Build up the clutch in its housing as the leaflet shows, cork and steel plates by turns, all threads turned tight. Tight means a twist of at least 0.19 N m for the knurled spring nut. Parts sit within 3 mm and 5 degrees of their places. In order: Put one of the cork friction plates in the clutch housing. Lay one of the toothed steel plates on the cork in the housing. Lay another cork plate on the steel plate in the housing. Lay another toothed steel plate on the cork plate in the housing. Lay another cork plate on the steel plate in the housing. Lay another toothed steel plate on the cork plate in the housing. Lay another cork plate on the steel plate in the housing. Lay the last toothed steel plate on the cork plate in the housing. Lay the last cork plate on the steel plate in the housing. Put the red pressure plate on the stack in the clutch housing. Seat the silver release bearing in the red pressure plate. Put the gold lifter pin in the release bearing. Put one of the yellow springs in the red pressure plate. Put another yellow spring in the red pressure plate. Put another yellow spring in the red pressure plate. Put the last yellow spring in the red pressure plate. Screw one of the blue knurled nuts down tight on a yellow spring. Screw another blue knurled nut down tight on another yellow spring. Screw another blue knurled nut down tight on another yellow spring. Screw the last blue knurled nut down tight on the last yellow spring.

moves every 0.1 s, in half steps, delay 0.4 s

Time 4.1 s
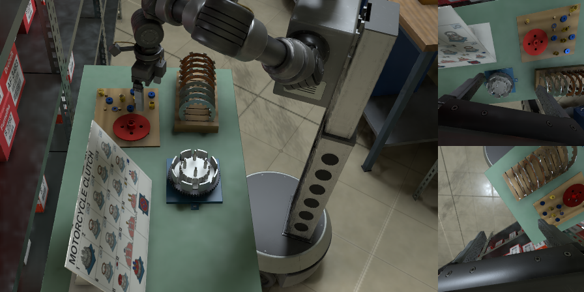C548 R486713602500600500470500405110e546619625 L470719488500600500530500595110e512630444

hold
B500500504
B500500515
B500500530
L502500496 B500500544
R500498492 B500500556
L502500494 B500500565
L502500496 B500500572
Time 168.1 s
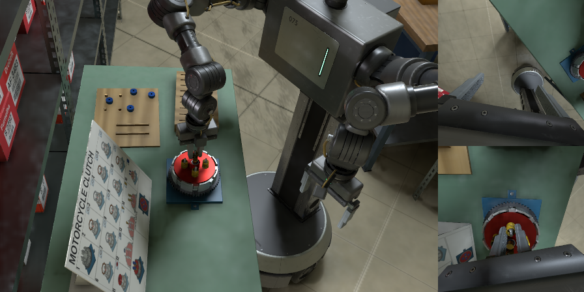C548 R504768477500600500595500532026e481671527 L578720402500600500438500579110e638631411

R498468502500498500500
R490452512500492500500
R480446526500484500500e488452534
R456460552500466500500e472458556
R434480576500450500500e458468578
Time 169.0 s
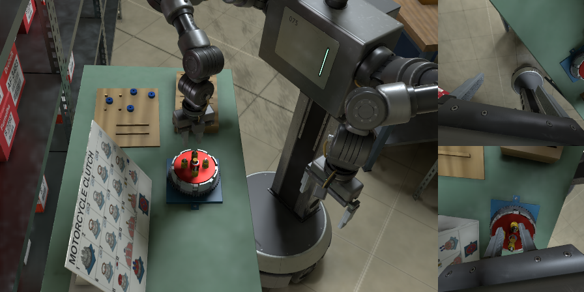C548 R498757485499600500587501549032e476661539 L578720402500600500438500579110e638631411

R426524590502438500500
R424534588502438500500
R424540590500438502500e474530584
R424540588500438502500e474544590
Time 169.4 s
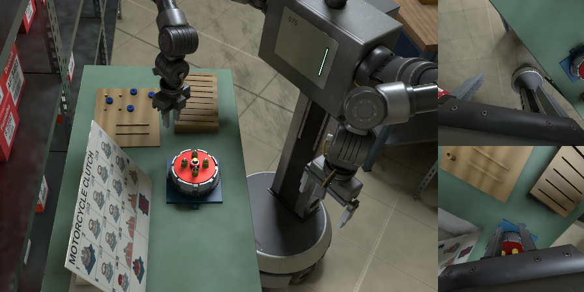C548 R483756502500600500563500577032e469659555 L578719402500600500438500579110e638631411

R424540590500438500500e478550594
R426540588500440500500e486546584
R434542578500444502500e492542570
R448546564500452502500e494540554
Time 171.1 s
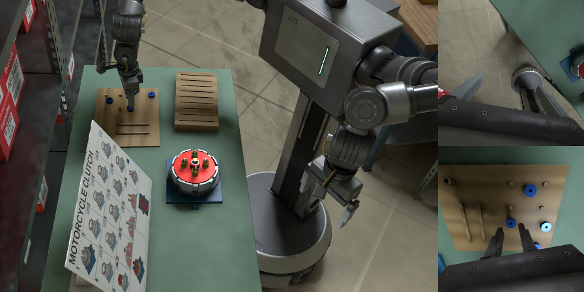C548 R448778543500600500468500595032e458678595 L578719402500600500438500579110e637630411

R500536500
R500524500
R502512500
hold
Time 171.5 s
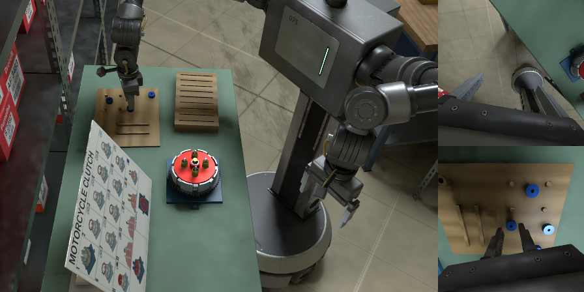C548 R448782543500600500468500595032e458680594 L578719402500600500438500579110e637630411

hold
hold
R500500500500500500479
hold
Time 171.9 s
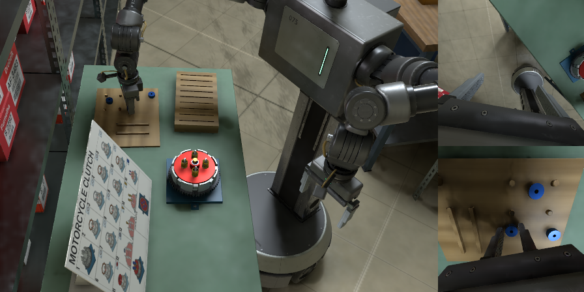C548 R448787543500600500468500595032e457684593 L578719402500600500438500579110e637630411

hold
hold
hold
hold
R500484500
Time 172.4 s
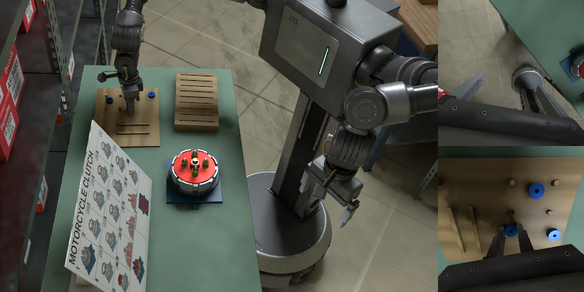C548 R448787542500600500468500595024e457684593 L578719402500600500438500579110e637630411

R500464500500498502500
R504440494500492502500
R512426482500480500500
R532430454500450500500e506448466
R550444428502420500500e506452438
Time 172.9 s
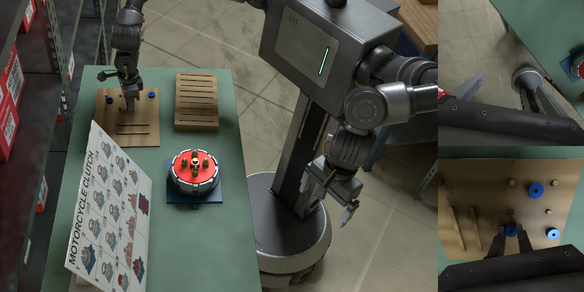C548 R448785542500600500468500595023e457683593 L578720402500600500438500579110e637630411

R562452412502402500500e510454416
R566456404500394498500e514456410
R568456404500392498500e520456408
R568458404500392500500e526458406
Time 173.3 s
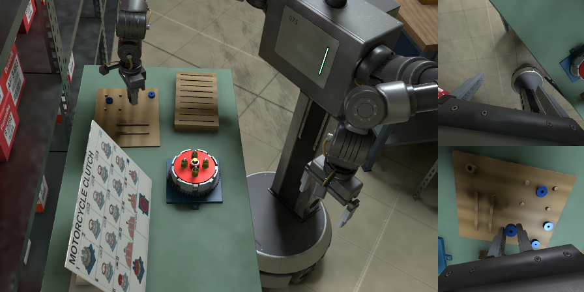C548 R452771536499600500445500583023e458674592 L578719402500600500438500579110e637630411

R566458406500392500500e534458406
R566458406500390500500e542456406
R568462402500390498500
R570472402500390498500
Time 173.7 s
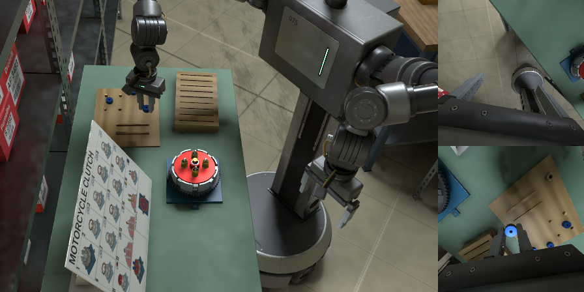C548 R466762517500600500403500523023e461665573 L578720402500600500438500579110e637630411

R570486402500392500500
R570496400500390500500
R570502400500392500500
R570506398498392498500
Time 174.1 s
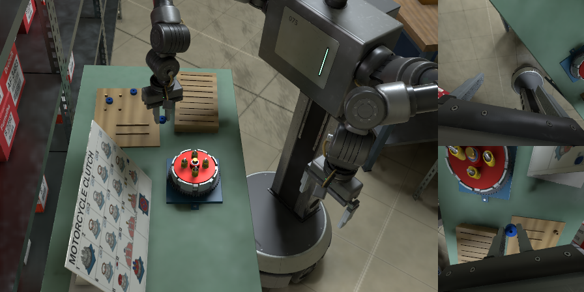C548 R480754497500600501415500447023e470656554 L578719402500600500438500579110e637630411

R566510406498398500500
R556514422498410500500
R536516450500438500500
R516518476500468500500
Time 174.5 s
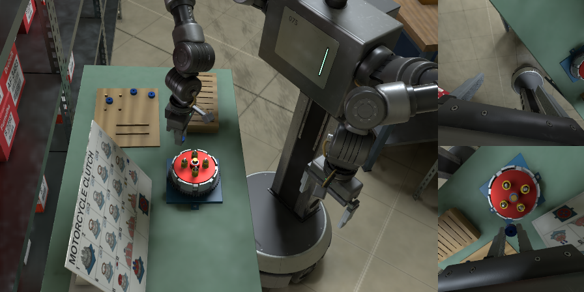C548 R497753474500600501487501401023e488654528 L578719402500600500438500579110e637630411

R504512494498488500500
hold
R498500502
hold
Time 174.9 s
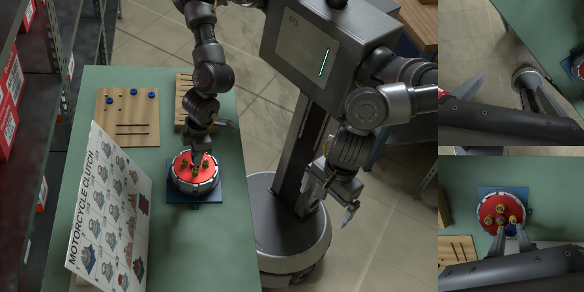C548 R506757462500600501534501406023e499656517 L578720402500600500438500579110e637630411

hold
hold
hold
hold
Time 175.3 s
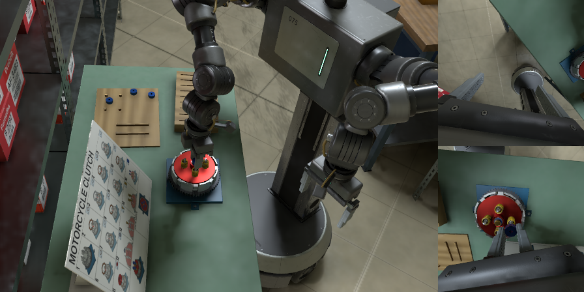C548 R505757462500600500535500406023e498656517 L578719402500600500438500579110e637631411

R500502502
R502506502
R502512502
R500516502
R500518500
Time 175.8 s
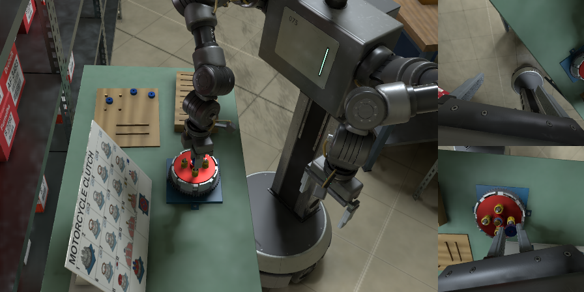C548 R505757462500600500535500406023e498656517 L578719402500600500438500579110e638631411

R500516500
R500512500
R500508500
R500504500
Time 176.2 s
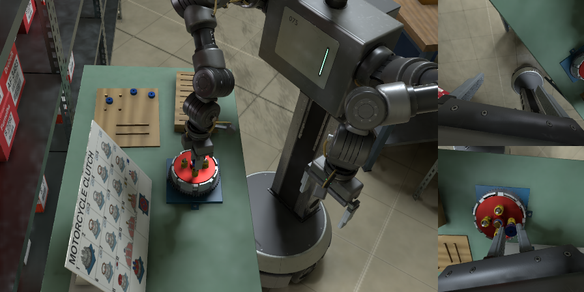C548 R506760462500600500535500406023e498658517 L578720402500600500438500579110e638631411

hold
R500500502
hold
hold
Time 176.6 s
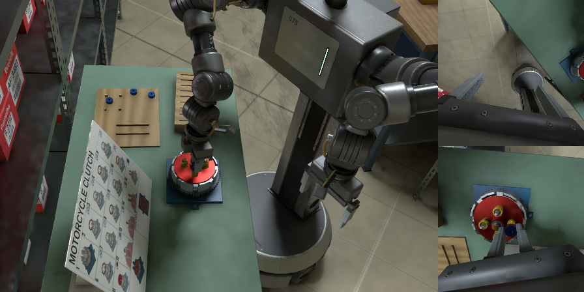C548 R505762462500600500535500406023e498660516 L578719402500600500438500579110e638631411

R500500502500548500500
R500500502500598500500
R500498502500622500500
R500498502500622500500
R500498502500624500500
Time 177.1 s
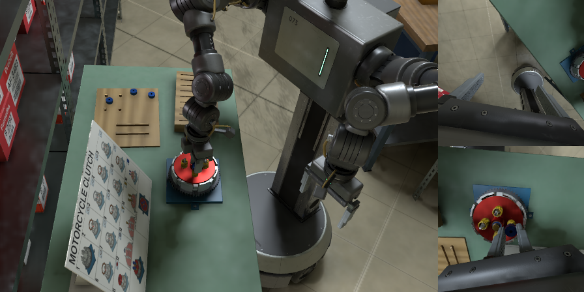C548 R506763462500600500524500403023e497661516 L578720402500600500438500579110e638631411

R500498502500624500500e486524504
R500498502500624500500
R500498502500622500500
R500498502500622500500e494514502
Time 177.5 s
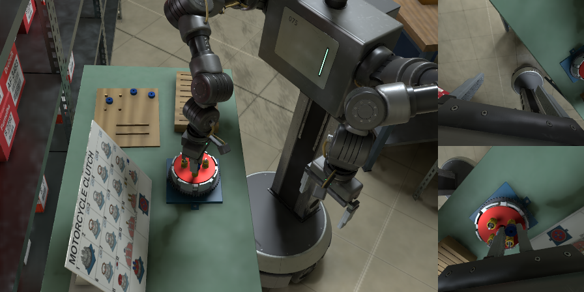C548 R506763462500600500450500413023e494665517 L578720402500600500438500579110e638631411

R500498502500624500500
R500498502500624500500e498500502
R500498502500624500500e498500502
R500498502500622500500e500498500
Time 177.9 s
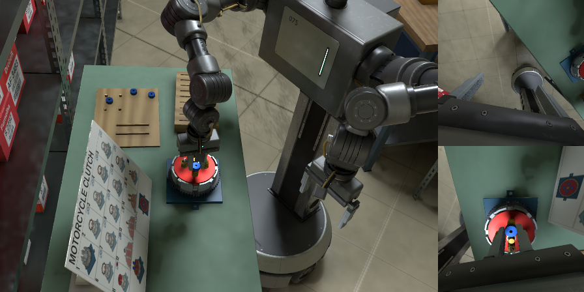C548 R506763462500600500401500483023e491671517 L578720402500600500438500579110e637630411

R500498502500624500500e502494500
R500498502500624500500
R500496502500622500500e500500500
R500496502500622500500e502492500
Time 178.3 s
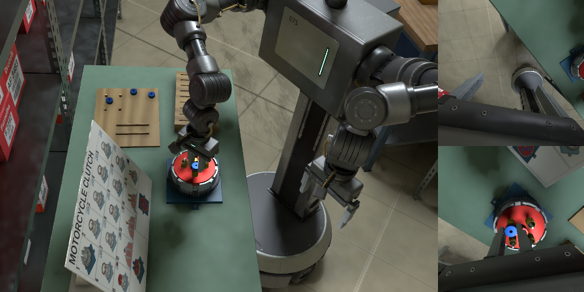C548 R506763462500600500425500566023e491672518 L578720402500600500438500579110e638630411

R500496502500622502500e502498498
R500496502500624502500e502498498
R500496502500624500500e502492500
R500496502500624500500e502494500
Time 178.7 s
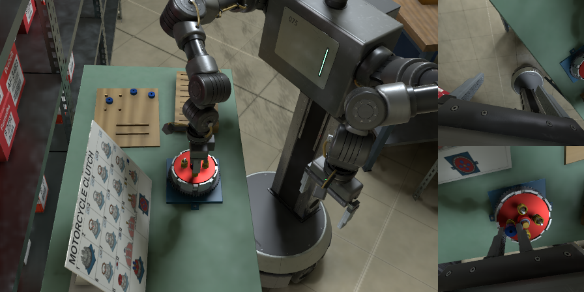C548 R506763462500600500514500599023e491672518 L578720402500600500438500579110e638631411

R500496502500624500500e500500500
R500496502500624500500e498506500
R500496502500624500500e500500500
R500496502500624500500
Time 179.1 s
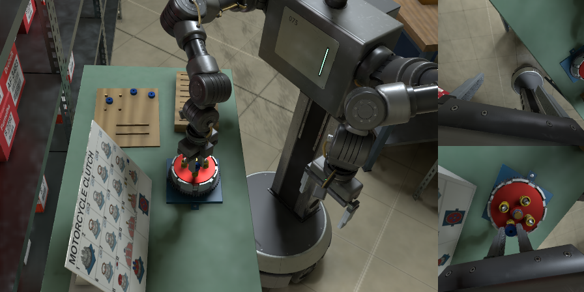C548 R506763462500600500579500562023e491672518 L578720402500600500438500579110e637630411

R500496502500616500500e494514502
R500496502500574500500
R500496502500530500500
hold
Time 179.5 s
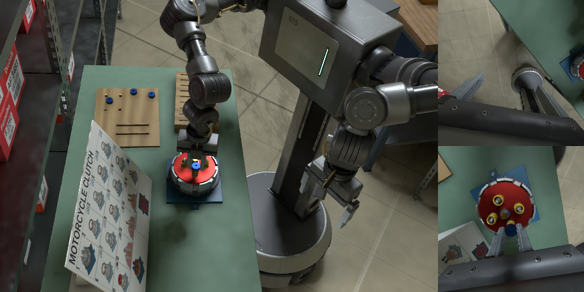C548 R506763462500600500598500478023e491673518 L578720402500600500438500579110e637630411

hold
R500496502500450500510
R500496502500400500508
R500496502500378500500e512466498
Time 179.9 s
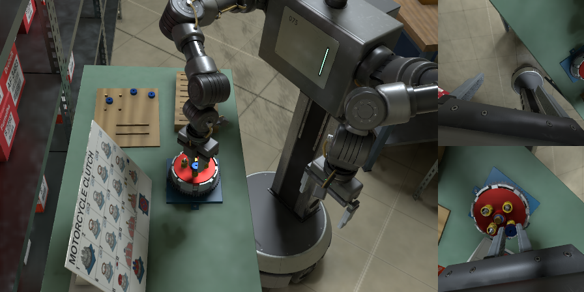C548 R506763462500600500578500438023e490675518 L578720402500600500438500579110e637630411

R500496502500376500500
R500498500500376500500
R500500500500376500500
R500502500500376500500e518468496
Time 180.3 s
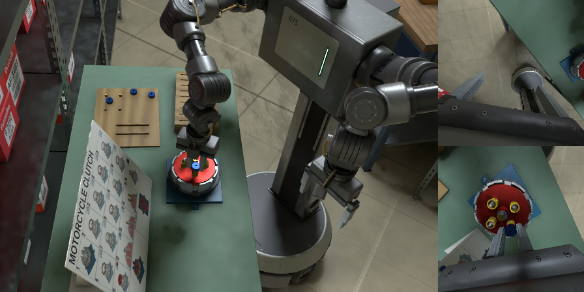C548 R505763462500600500599500488033e491671518 L578720402500600500438500579110e637630411

R500500500500378500500
R500498502500376500500
R502500502500376500500e506490498
R500500500500378500500e500498500
